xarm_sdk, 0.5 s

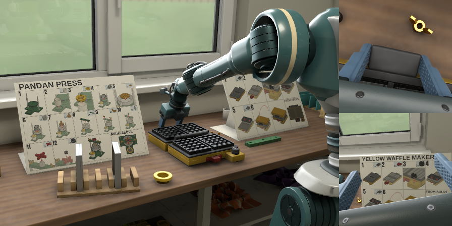R 488 -221 393, 89 44 -7, 45 -88 13, 110. L 682 314 32, 39 13 -91, 31 -95 -1, 70. Base. Camera -841 688 563, 93 -23 -29, -23 -97 3
right.set_servo_cartesian([487.7, -220.8, 393.2, 118.8, -81.7, 87.9])
right.set_gripper_position(850)
left.set_servo_cartesian([682.2, 314.4, 31.5, -179.5, -24.0, 18.0])
left.set_gripper_position(540)
base.move(0.0, 0.0, 0.0)

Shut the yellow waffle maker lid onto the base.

left.set_servo_cartesian([682.9, 314.6, 77.9, -179.9, -25.2, 17.7])
left.set_gripper_position(477)
base.move(-0.1, 0.0, 0.0)
